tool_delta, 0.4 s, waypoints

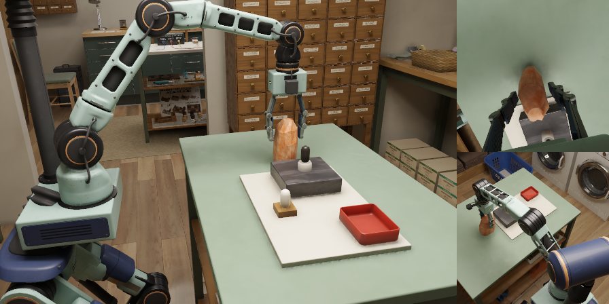R 156 399 1109, 0 100 1, 99 0 17, 77. Base. Camera 499, -1 38 93, 100 3 0

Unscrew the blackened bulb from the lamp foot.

R478500452500500500499 B500500500
